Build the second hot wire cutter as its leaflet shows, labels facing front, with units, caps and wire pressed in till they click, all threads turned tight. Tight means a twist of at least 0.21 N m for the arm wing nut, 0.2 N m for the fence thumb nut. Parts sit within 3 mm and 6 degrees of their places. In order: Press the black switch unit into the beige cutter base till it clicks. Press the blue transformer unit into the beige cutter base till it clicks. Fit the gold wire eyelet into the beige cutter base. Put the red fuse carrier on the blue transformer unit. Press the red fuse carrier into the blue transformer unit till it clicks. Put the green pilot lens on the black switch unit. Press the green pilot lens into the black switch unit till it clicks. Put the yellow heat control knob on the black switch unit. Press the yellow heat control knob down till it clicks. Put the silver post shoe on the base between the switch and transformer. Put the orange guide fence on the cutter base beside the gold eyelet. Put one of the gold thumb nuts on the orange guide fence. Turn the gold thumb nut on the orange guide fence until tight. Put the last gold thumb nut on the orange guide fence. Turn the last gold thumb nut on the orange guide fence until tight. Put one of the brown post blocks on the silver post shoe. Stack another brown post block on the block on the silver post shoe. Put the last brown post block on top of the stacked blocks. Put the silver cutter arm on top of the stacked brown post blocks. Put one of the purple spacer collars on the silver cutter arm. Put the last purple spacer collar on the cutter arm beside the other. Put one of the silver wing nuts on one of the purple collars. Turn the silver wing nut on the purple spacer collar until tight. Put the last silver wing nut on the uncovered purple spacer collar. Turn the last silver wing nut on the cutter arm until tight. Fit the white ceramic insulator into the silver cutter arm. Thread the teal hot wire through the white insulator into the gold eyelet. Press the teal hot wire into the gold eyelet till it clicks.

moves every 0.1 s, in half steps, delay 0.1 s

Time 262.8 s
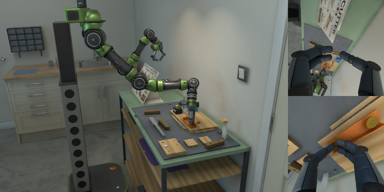C520 R573676617501600499532501595005t500488645i512511646m488510645e493609634 L529604756506599490586500551015t500516630i512485631m488484630e455615746

R493488497498534502500t500517492i500488495m500492497
R498484498500472502500m500495498
R500486500500422500500t500514493m500498499
R500486500500388498500t500512494i500487494m500500501
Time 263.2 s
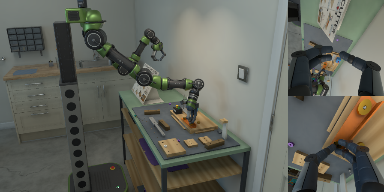C520 R573676616499600499557502582000t500492644i512514647m488503642e497604633 L529604755506599490586500551015t500516630i512485631m488484630e456615746

R500488502500376498500t500509496i500489495m500501501
R498494500498374498500t500491504i500503502m500506504
R500498500498374498500m500505503
R500498500498374498500
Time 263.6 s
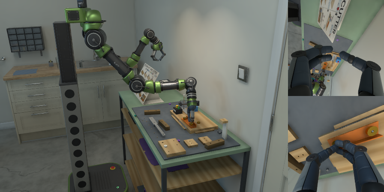C520 R573674617500600499491501600000t500497642i512506644m488505644e485616634 L529604755506599490586500551015t500516630i512485631m488484630e455615746

R500498500498374498500
R498498500500374498500
R498498500500380498500
R500508500499416496500
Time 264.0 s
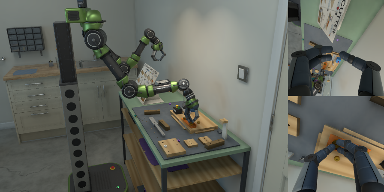C520 R574674617500600499425501566003t500489645i512509646m488510646e474624632 L529604755506599490586500551015t500516630i512485631m488484630e455615746

R500518500499464496500
R498518500502528498500
R494512501502580500500
R496512501502612502500
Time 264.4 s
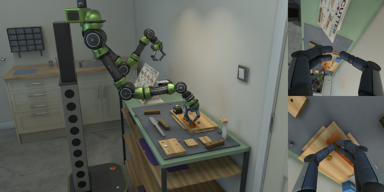C520 R574675617502600499408502540003t500489645i512509646m488509646e470625631 L529604755506599490586500551015t500516630i512485631m488484630e455615746

R498510498500626500500i500503502
R498510498500628500500i500504502m500503502
R496510499498630500500i500505502
R496510499498630500500i500505503m500503503
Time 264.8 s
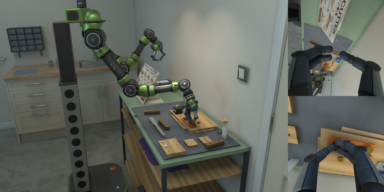C520 R573676617501600500454501589002t500489645i512507645m488508645e478621634 L529604756506599490586500551015t500516630i512485631m488484630e455615746

R496510499498630502500i500506503
R493510497498628502500i500507503m500504503
R493508497498622502500t500501500i500508503m500505503
R492498497498586502500i500508504
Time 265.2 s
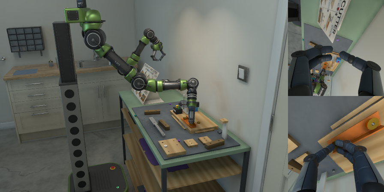C520 R573676617501600499528501596002t500488645i512507645m488508645e492610634 L528604756506599490586500551015t500516630i512485631m488484630e455615746

R493488497498540502500i500509504m500506503
R493488497498474502500m500506503
R496490499500424500500i500507502
R496494501498390500500i500501500m500500499
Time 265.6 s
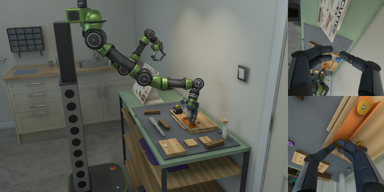C520 R573675616500600499556501583006t500489645i512513648m488512648e498604633 L529604755506599490586500551015t500516630i512485631m488484630e455615746

R496494501498380500500i500496498m500497498
R496496501498410500500i500495498
R496498499498450500500
hold
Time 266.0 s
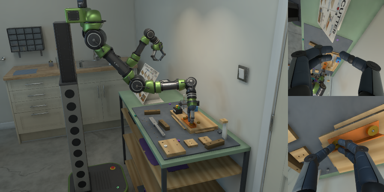C520 R573674617500600499495501600005t500489645i512512647m488511647e486616635 L529604755506599490586500551015t500516630i512485631m488484630e455615746

hold
R498498500
hold
R496496501500496500500
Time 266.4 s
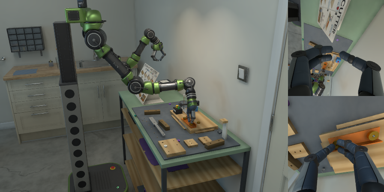C520 R573674616500600498488502599004t500489645i512511647m488511647e484617635 L529604755506599490586500551015t500516630i512485631m488484630e455615746

R496496501500480500500
R498498500500462500500
R500498500500448500500
R500498502500438498500
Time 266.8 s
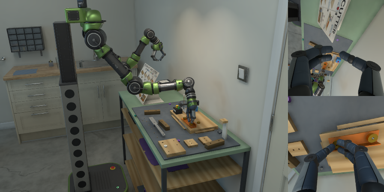C520 R573674616500600498478502597004t500489645i512511647m488511647e482618634 L529604755506599490586500551015t500516630i512485631m488484630e455615746

R500496502500418498500
R498498502500396500500
R498498502500382500500
R498500502500386498500
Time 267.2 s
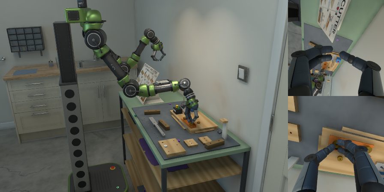C520 R574674617500600499436501577004t500489645i512511647m488511647e475623633 L529604755506599490586500551015t500516630i512485631m488484630e455615746

R500510500499420496500
R500518500501470496500
R498516500502534500500
R494512501502584500500i500499500
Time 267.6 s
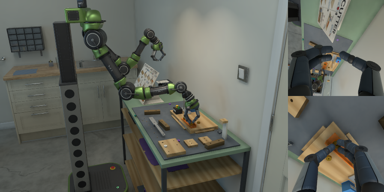C520 R574675617502600499407502536004t500489645i512511647m488511647e470625631 L529604755506599490586500551015t500516630i512485631m488484630e455615746

R496512501500614500500
R498510498500626500500m500500501
R498510498498628500500i500502502
R498510498498630500500i500503502
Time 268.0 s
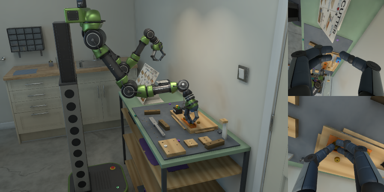C520 R573676617501600500440501580003t500488646i512508645m488509646e476622633 L528604756506599490586500551015t500516630i512485631m488484630e455615746

R496510499498630500500m500501502
R495510497498630500500i500504502
R495510497498628502500
R493506497498620502500i500505502m500502502
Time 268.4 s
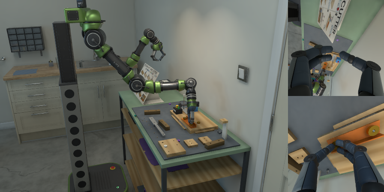C520 R573676617501600499512500599003t500488646i512508646m488509646e489613634 L528604756506599490586500551015t500516630i512485631m488484630e455615746

R493496497498582502500
R493488497498544502500t500502499i500506502m500503502
R493488497i500505502
Ri500503501
